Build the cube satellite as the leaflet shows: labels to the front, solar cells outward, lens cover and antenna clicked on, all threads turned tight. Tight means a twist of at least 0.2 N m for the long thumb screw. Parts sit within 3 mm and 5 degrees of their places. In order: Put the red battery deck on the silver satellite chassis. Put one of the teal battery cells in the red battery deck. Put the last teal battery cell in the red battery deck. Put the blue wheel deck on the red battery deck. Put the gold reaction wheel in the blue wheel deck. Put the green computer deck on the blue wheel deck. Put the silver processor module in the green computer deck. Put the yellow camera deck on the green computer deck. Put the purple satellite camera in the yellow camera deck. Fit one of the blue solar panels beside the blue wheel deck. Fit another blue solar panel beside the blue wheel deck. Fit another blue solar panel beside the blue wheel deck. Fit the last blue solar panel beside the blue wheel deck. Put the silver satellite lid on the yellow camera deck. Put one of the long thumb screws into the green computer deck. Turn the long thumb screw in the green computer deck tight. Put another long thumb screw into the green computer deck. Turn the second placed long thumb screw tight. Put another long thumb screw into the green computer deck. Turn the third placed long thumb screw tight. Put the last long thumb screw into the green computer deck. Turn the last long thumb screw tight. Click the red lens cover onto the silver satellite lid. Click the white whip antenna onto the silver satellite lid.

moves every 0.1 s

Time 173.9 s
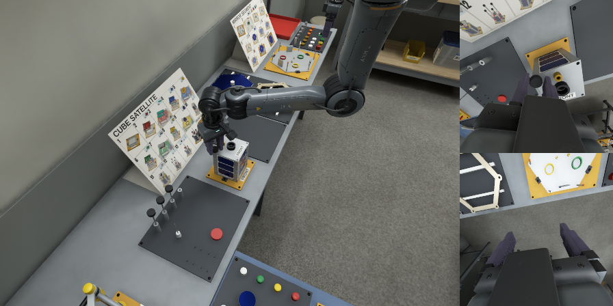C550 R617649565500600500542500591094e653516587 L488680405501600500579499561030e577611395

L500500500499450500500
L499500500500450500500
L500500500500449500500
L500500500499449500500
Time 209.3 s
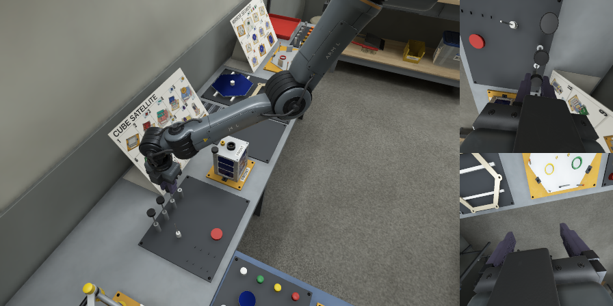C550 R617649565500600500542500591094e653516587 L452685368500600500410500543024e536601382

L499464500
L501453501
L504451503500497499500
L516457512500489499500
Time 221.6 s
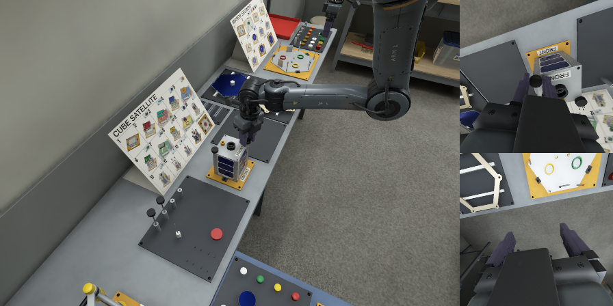C550 R617649565500600500542500591094e653516587 L517680416500600500421500439030e601606386

hold
L500500500
hold
hold
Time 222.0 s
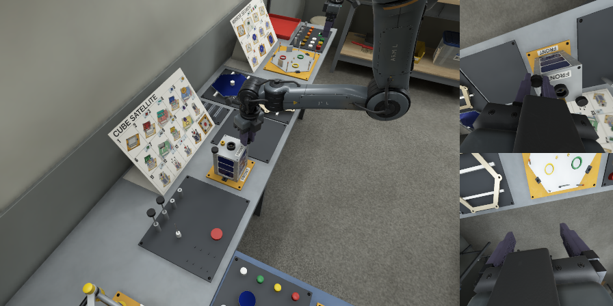C550 R617649565500600500542500591094e653516587 L517680416500600500421500439024e601606386

hold
hold
hold
L499500499499522500500
L499500499499544500500
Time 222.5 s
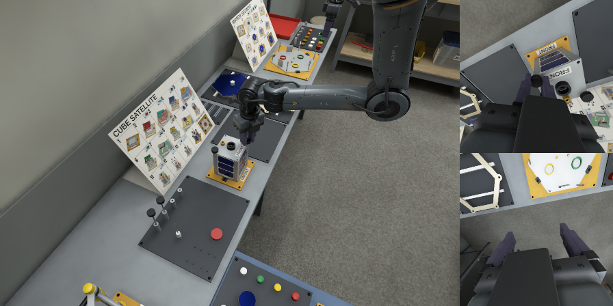C550 R617649565500600500542500591094e653516587 L517680416500600500409500459023e601606386

L499500499500551500500
L499500499500551500500e492501493
L499500499500552500500
L499500499500552500500
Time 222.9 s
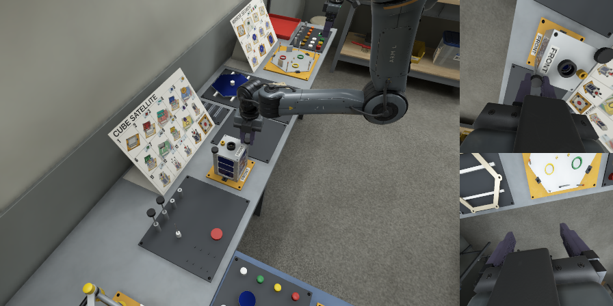C550 R617649565500600500542500591094e653516587 L517680416500600500407500536023e598607384

L499500499500552501500
L499500499500552501500
L499500500500552500500e483503490
L498500500500552500500
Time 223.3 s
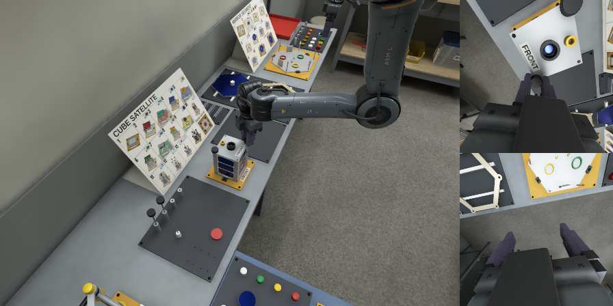C550 R617649565500600500542500591094e653516587 L517680416500600500460500592023e593608381

L498500500500552501500
L498500500500552501500
L498500500500552501500
L498500500500552501500e468496471
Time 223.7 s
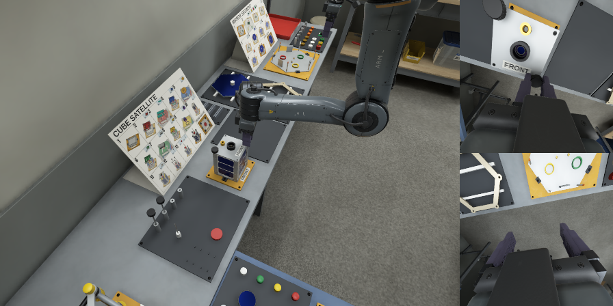C550 R617649565500600500542500591094e653516587 L517680416500600500537500593023e583608373

L498500500500551500500
L498500500500552500500
L498500500500552501500
L499500500500552500500
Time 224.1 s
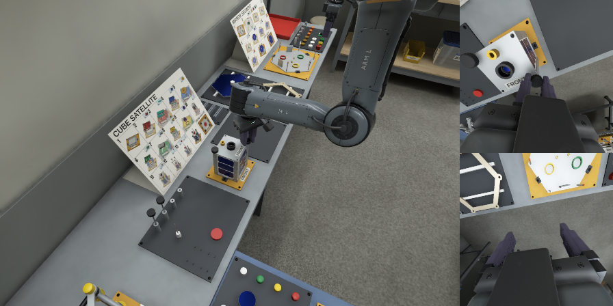C550 R617649565500600500542500591094e653516587 L517680416500600500592500539023e569604361

L499500500500552500500
L499500500500552500500
L499500500500552500500
L499500500500552500500
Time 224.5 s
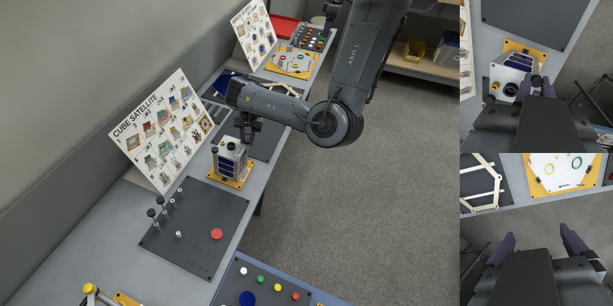C550 R617649565500600500542500591094e653516587 L517680416500600500592500462023e556598353

L499500500500551500500
L499500500500552500500
L499500500500552500500
L499500500500552500500e484489495
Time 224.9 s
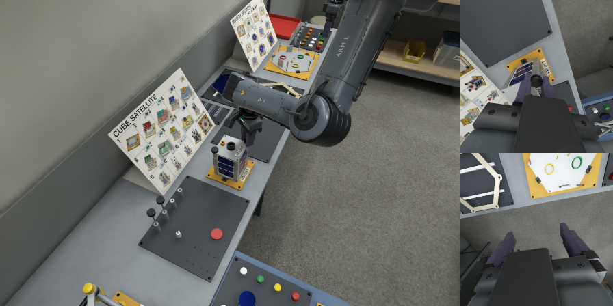C550 R617649565500600500542500591094e653516587 L517680416500600500538500408023e546592349

L499500500500552500500
L499500500500552500500
L500500500500551500500
L500500500500551500500
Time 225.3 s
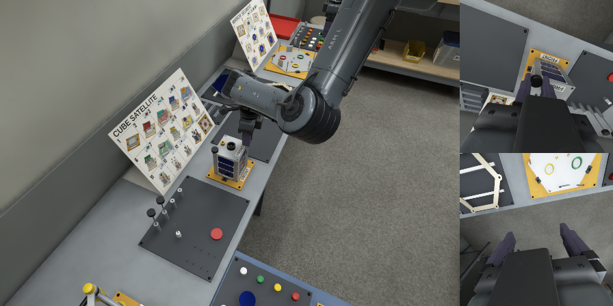C550 R617649565500600500542500591094e653516587 L517680416500600500461500408023e539587348

L500500500500552500500
L499500499500552500500
L499500499500551500500e489492499
L499500499500547500510
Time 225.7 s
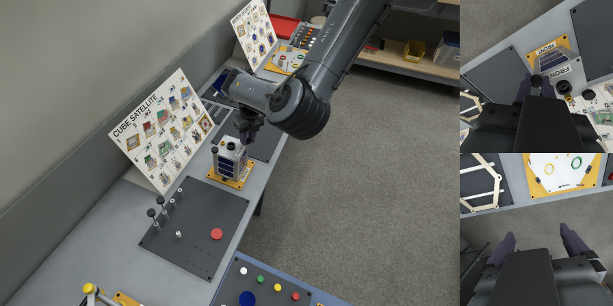C550 R617649565500600500542500591094e653516587 L517680416500600500407500463023e533583347

L499500499500529500506
L499500499500510500500
hold
hold
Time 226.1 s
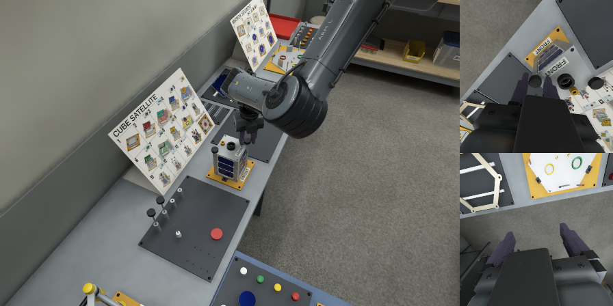C550 R617649565500600500542500591094e653516587 L517680416500600500402500480029e531582347

hold
L501500501500496500500
L500500500500478500500
L500500500500458500500
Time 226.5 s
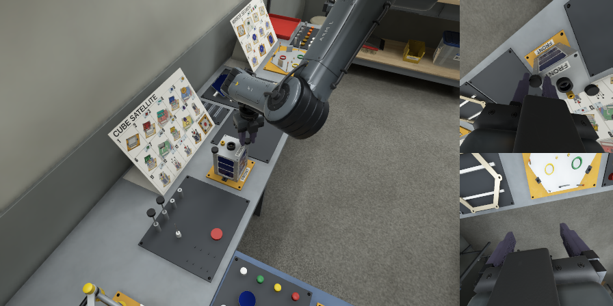C550 R617649565500600500542500591094e653516587 L517680416500600500410500457029e532583347

L500500500500450500500
L501500500500449500500
L500500500500449500500e516511501
L500500500500449500500
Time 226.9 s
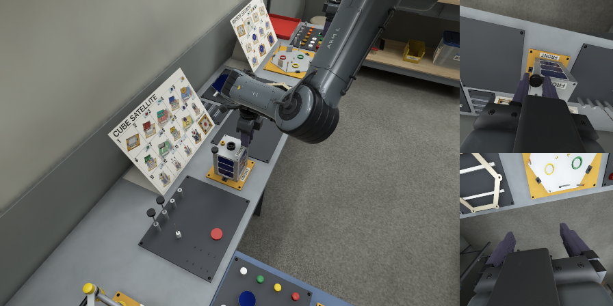C550 R617649565500600500542500591094e653516587 L517680416500600500467500406029e538587347

L500500500500449500500
L500500500500449500500
L500500500500449500500
L500500501500448500500e520513506
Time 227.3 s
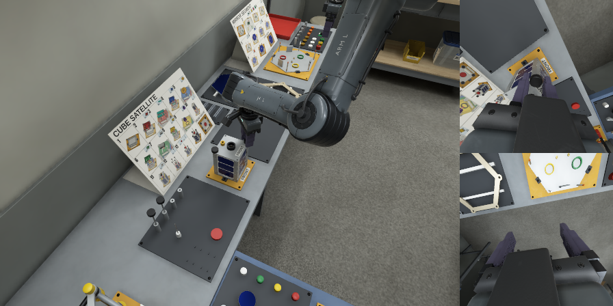C550 R617649565500600500542500591094e653516587 L517680416500600500544500410029e545591348

L500500500500449500500
L500501500499449500500
L500500500499449500500
L500500501500449500500e524513512
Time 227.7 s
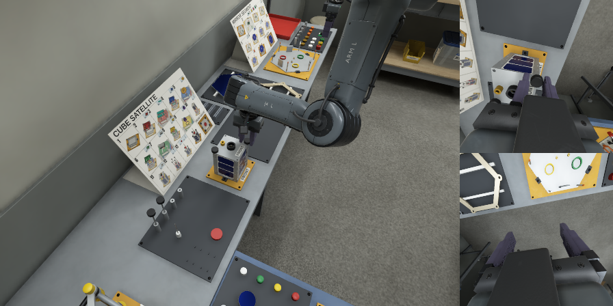C550 R617649565500600500542500591094e653516587 L517680416500600500595500468029e554597352

L500500500500449500500
L500500500500449500500
L500500500500449500500
L500500500500449500500e529514522
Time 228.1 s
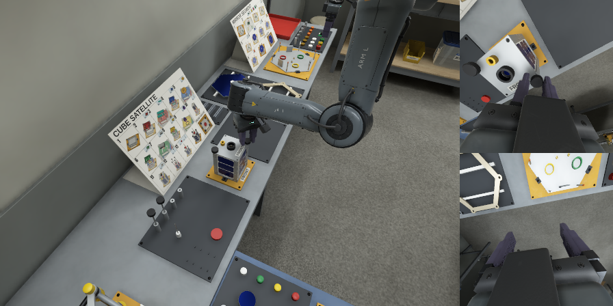C550 R617649565500600500542500591094e653516587 L517680416500600500589500545029e565602358

L500500500500449500500
L500500501500449500500
L500500500499449500500
L500500500499449500500
